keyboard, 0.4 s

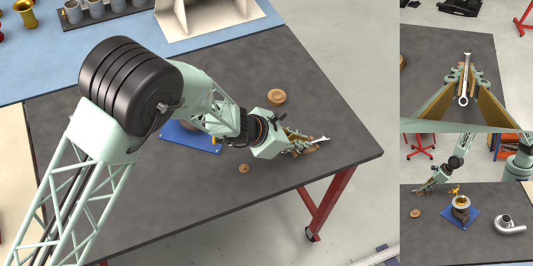R 301 1081 710, 70 66 28, 35 3 -94, 12. Base. Camera 1123, -1 82 57, 100 2 0

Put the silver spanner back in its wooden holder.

> f7 x12
